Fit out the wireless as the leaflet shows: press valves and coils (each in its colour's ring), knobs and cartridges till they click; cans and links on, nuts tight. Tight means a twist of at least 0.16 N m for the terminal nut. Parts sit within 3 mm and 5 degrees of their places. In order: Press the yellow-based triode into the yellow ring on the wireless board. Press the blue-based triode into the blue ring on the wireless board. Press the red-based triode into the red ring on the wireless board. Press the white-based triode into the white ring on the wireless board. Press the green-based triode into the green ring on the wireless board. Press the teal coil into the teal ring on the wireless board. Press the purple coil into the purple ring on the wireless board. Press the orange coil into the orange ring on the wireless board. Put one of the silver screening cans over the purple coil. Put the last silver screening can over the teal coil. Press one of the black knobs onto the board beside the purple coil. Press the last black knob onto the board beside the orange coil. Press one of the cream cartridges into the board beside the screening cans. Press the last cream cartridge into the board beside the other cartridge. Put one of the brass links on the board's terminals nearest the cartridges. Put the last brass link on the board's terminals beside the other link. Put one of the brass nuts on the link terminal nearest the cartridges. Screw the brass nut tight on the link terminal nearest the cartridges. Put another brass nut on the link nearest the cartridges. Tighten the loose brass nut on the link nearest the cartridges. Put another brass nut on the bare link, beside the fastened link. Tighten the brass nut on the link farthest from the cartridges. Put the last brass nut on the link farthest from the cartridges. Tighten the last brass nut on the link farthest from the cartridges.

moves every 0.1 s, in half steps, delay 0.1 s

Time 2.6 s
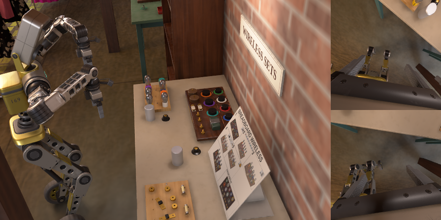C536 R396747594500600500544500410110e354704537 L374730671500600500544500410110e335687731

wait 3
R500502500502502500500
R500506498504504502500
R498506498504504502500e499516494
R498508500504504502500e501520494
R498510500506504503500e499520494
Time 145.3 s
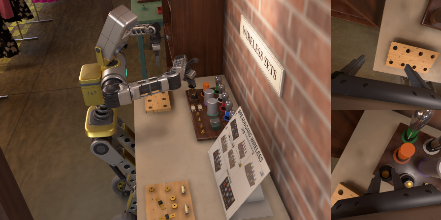C536 R516788706528591529571500430029e487727620 L464764747500600500509500400110e402727779

R499504498500500500500
hold
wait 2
R500502500
R500504500
R499508498
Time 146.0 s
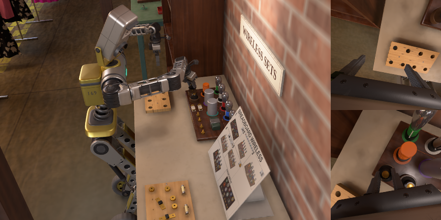C536 R516789706528591529571500430029e487727620 L464764747500600500509500400110e402727779

R499510498
R500512500
R500512500
R500510500
R500512500
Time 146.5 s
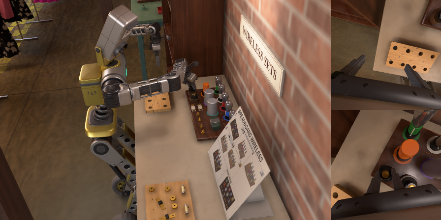C536 R516792706528591529571500430029e487729620 L464764747500600500509500400110e402727779

R500512500
R500510500
R500510500
R500512500
R499516498
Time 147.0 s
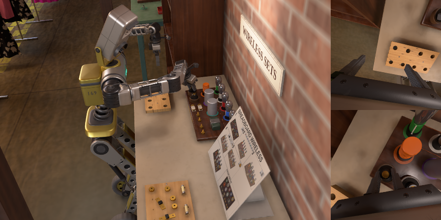C536 R516794706529591529571500430029e487730620 L464764747500600500509500400110e402727779

R499520498
R499526498
R499530498
R499534498
R503502501500500500500
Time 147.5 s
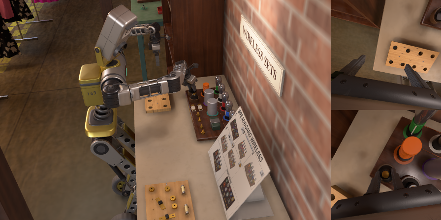C536 R516794706530590531572500430029e487731620 L463764747500600500509500400110e402727779

R500502500497500504500
hold
hold
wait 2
R499498498
R499494498
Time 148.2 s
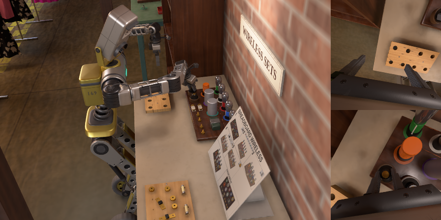C536 R516794706528591530572500430029e487730620 L464764747500600500509500400110e402727779

hold
hold
R500498500500500500500
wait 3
R499500498500500500511
hold
hold
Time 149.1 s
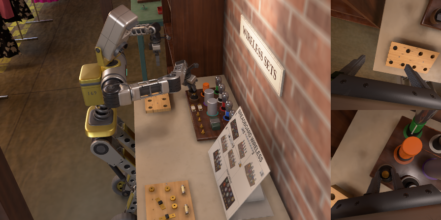C536 R516794706528591530572500430040e487730620 L464764747500600500509500400110e402727779

hold
R500492500
R500476500500502500500
R499454494
R496432480498502501500
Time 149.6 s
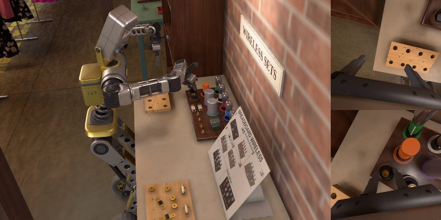C536 R516790706529591529571500430040e488727619 L464764747500600500509500400110e402727779

R495430457499508503500
R494456429497522504500
R492484407496532505487
R490502399496534505500
R491508396497534506500
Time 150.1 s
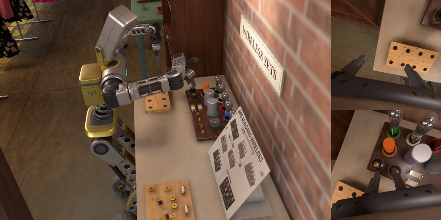C536 R514778688531592522558500418027e491718602 L464764747500600500509500400110e402727779

R491510396495536507500
R489512397495536507500
R489512397497536506500
R488510396497536506500
R488510396497536508500
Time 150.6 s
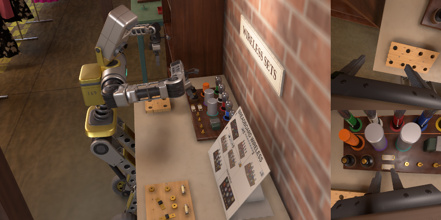C536 R511781660531595509527500404027e490716581 L464764747500600500509500400110e402727779

R487512398497534508500
R487512398499534507500
R487510398499536507500
R487508398499536507500
R487508398499534507500
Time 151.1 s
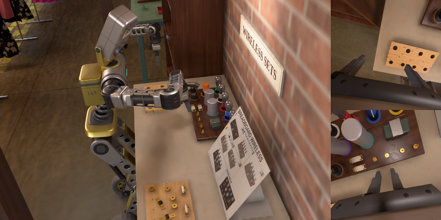C536 R507783631526597499494501400027e482718559 L464764747500600500509500400110e402727779

R488510400499534507500e454504425
R488510400499534507500e448504428
R486508401501534506500e441504432
R486508401501536506500
R486508401501534506500
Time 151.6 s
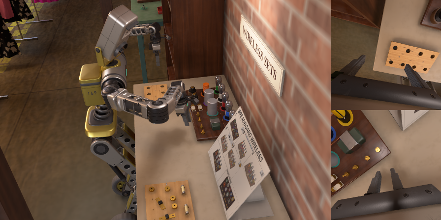C536 R504786601518598492458500409027e467719539 L464764747500600500509500400110e402728779

R486508401503534505500
R486510401504534507500
R487510403504534507500
R487508403503536505500
R487508403502536504500
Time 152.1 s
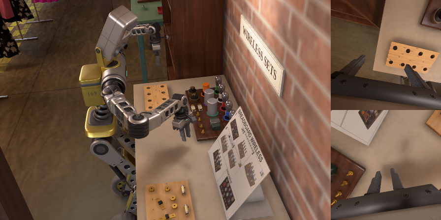C536 R500788573509599492431500428027e446725525 L464764747500600500509500400110e402727779

R487508403503534505500
R487508403505534504500
R487508403504534503500
R487508403504534503500
R487508403505534504500
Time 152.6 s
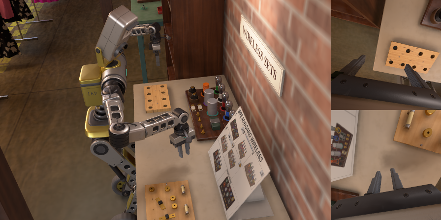C536 R497790549504600494413500451027e429728520 L464764747500600500509500400110e402727779

R489508402506534503500
R490508404505534502500
R488508409505534502500
R489506420504530500500
R492506434503524501500
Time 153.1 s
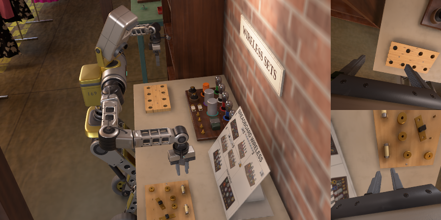C536 R493793523500600499402500482027e421729520 L464764747500600500509500400110e402727779

R495504455501516502500
R498502474500508500500
hold
hold
hold
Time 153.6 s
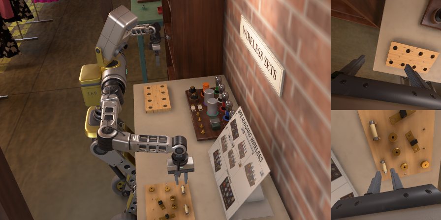C536 R492793514500600501400500492027e421729520 L464764747500600500509500400110e402727779

hold
hold
R504512500
R509524500499498498500
R506540499
R502548499
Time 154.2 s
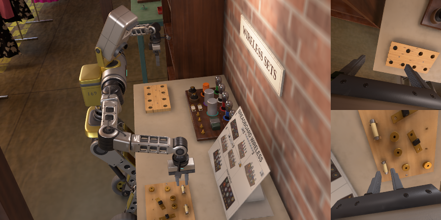C536 R493798514500600500400500491027e423729520 L464764747500600500509500400110e402727779

R503540501
R501524502
R500510500
hold
hold
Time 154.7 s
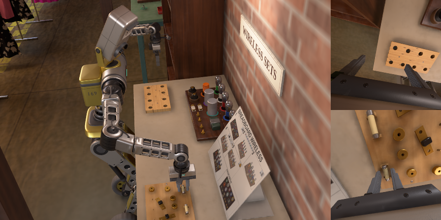C536 R494805514500600500400500491027e424729520 L464764747500600500509500400110e402727779

R500500500500500500473
hold
hold
hold
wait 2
R500484500
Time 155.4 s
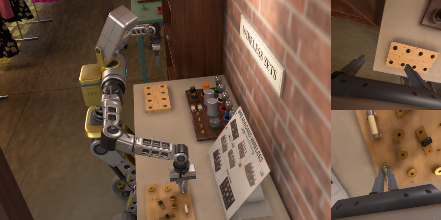C536 R494804514500600500400500491012e424729520 L464764747500600500509500400110e402727779

R501468506
R506456533
R513456563
R518470585
R520488598
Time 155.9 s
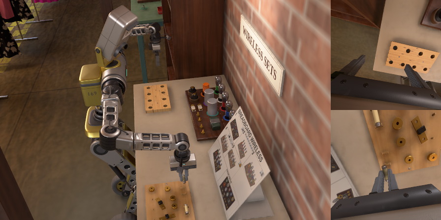C536 R496795526501600500400501491012e425729520 L464764747500600500509500400110e402727779

R520496602
R521496604
R521496604
R520496602
R522494602e565492520 Le502500499
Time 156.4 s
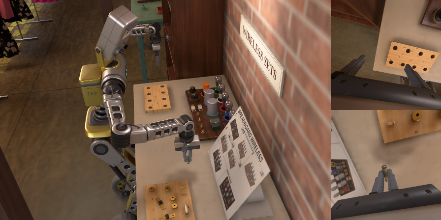C536 R502794555500600500400500492012e438728522 L464764747500600500509500400110e402727779

R522494602
R520494602
R518496603
R521496604
R523496603e578494554
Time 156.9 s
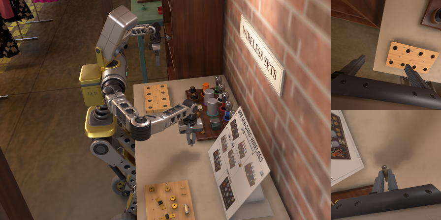C536 R508792584500600500400500491012e458727532 L464764747500600500509500400110e402727779

R522496602e574490558
R520494602
R520494602
R520494602500498500500
R520496602
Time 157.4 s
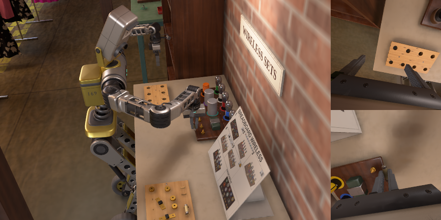C536 R513791612500600500400500491012e478726550 L464764747500600500509500400110e402727779

R520496602
R520496602
R520494602e538492593
R522494602e531494592
R522494602 Le500498500
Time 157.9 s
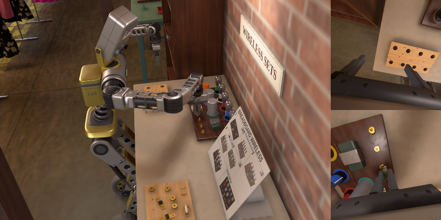C536 R519789641500600500400500491012e489725576 L464764747500600500509500400110e402727779

R520498602
R521502600
R518516581
R511534560
R507536530
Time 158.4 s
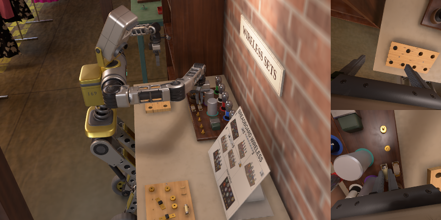C536 R524793665499600500400499491012e491729601 L464764747500600500509500400110e402728779

R505528509
R502516499
hold
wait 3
R500500500
R502504499
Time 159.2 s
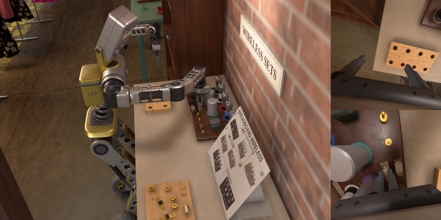C536 R524797666500600500400500491012e491732602 L464764747500600500509500400110e402728779

R502508499
R500510500
R498510501
R500512500
R500512500
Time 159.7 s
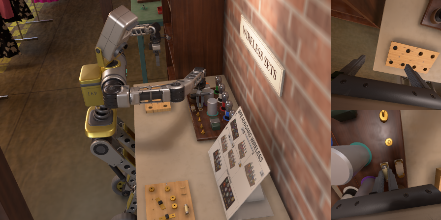C536 R524799666500600500400500491012e491733603 L464764747500600500509500400110e402728779

R500512500
R500514500
R500518500
R500520500
R500520500
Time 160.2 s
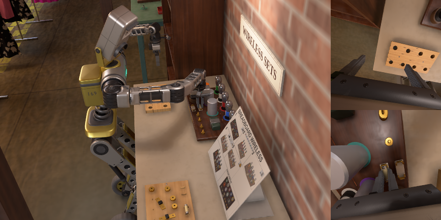C536 R524801666500600500400500491012e491734603 L463764747500600500509500400110e402727779

R502502499
hold
R500502500
hold
hold
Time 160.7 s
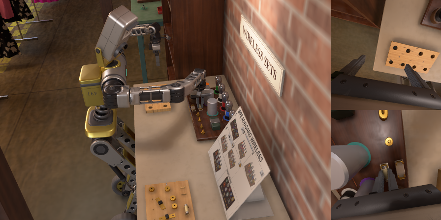C536 R524801666500600500400500491012e491734603 L464764747500600500509500400110e402728779

hold
R500502500500500500511
hold
hold
R500488500
R499472498500500500504
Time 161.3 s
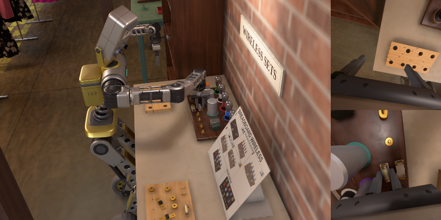C536 R524800666500600500400500491023e491733603 L464764747500600500509500400110e402728779

R497458477
R493450447
R488462421
R484484405
R482498397
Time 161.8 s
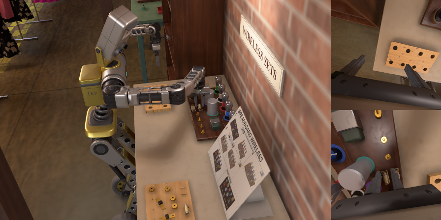C536 R522791650501600500400501491027e491727585 L464764747500600500509500400110e402728779

R482500394
R482500394
R482500394
R483500396
R483498396
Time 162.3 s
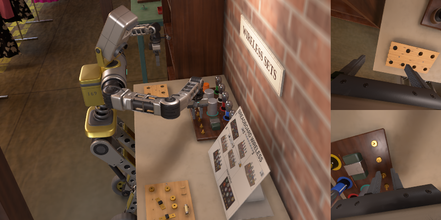C536 R517790621501600500400501491027e482727558 L464764747500600500509500400110e402728779

R482498394
R482500394
R483500396e436496430
R483498396e436496439
R483498396e433496445
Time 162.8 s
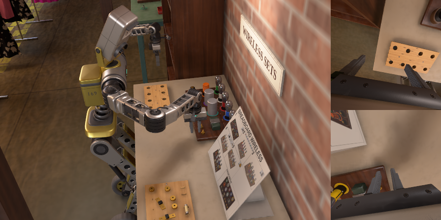C536 R512790591500600500400500491027e465726537 L464764747500600500509500400110e402727779

R482500397
R483498396
R483498396
R483498396
R483498396
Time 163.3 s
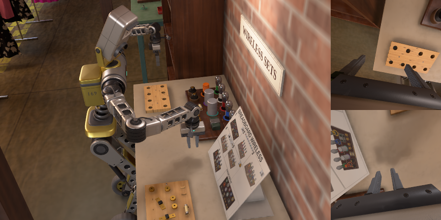C536 R507789562500600500400500491027e446727525 L464764747500600500509500400110e402727779

R483500396
R483500396
R483498396500502500500
R483498396
R482498397
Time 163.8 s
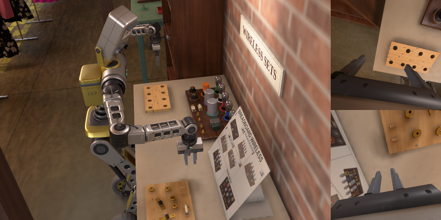C536 R503789533500600501400500492027e432728521 L464764747500600500509500400110e402727779

R482498397
R483498396
R483498396
R483498396
R483500396
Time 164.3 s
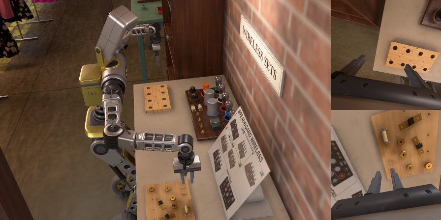C536 R498788504500600501400500492027e428728520 L464764747500600500509500400110e402727779

R485508406
R488520422
R494528451
R498528479
R499518494
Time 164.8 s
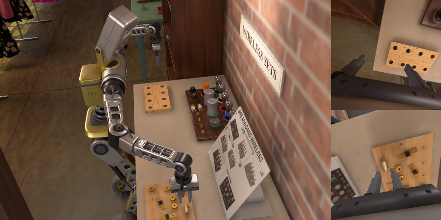C536 R495794487500600501400500492027e432729521 L464764747500600500509500400110e402727779

hold
hold
hold
hold
R504510500
R507522501498498501500
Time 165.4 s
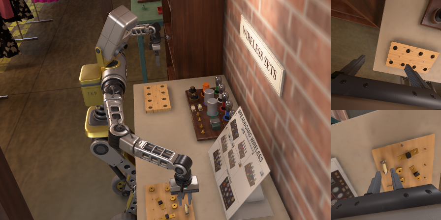C536 R495795486500600500400500492027e433729521 L464764747500600500509500400110e402727779

R506538499
R504544500
R502536499
R500522500
hold
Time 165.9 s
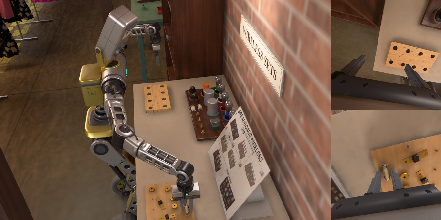C536 R496804486500600500400500491027e436731522 L464764747500600500509500400110e402727779

R500502500
hold
R500500500500500500473
hold
hold
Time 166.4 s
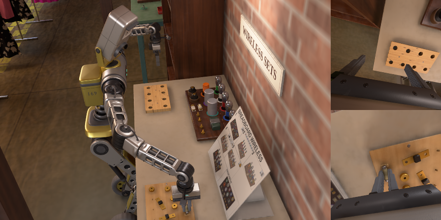C536 R496805486500600500400500491012e436731522 L464764747500600500509500400110e402727779

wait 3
R500484500
R501468506
R503458535
R507456564
R510470587
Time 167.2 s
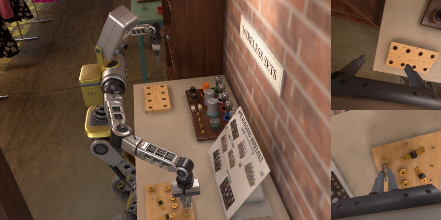C536 R497797492500600499400500491012e431729521 L464764747500600500509500400110e402727779

R510488601
R510496605
R510496605
R510498605
R510498605
